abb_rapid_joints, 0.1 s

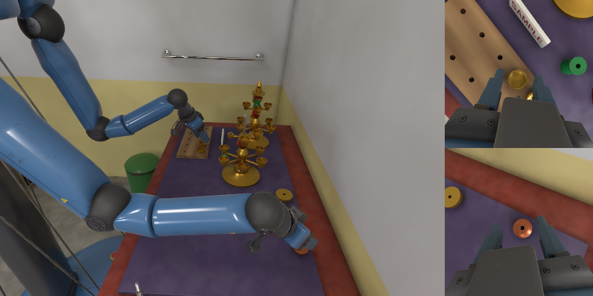R joints 19 30 72 28 -70 -42, 723 -340 84, 63 24 -74, 35 -93 0, 58. L joints -7 7 110 -15 -94 29, 550 220 70, 42 22 -88, 45 -89 0, 49. Torso joints 645. Base. Camera 430 -691 596, 19 82 -54, 98 -21 2
T_ROB_R: MoveAbsJ [19.5,30.4,72.3,27.6,-70.3,-42.1], vmax, fine, tool0;
T_ROB_R: g_MoveTo 58.4;
T_ROB_L: MoveAbsJ [-6.6,7.1,110.4,-15.2,-93.6,29.3], vmax, fine, tool0;
T_ROB_L: g_MoveTo 48.8;
Set_torso [645.4];
Set_base [0.0,0.0,0.0];

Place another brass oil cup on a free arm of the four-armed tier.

T_ROB_L: MoveAbsJ [-6.3,6.6,107.3,-15.0,-90.0,30.0], vmax, fine, tool0;
Set_base [-0.1,-0.1,0.0];
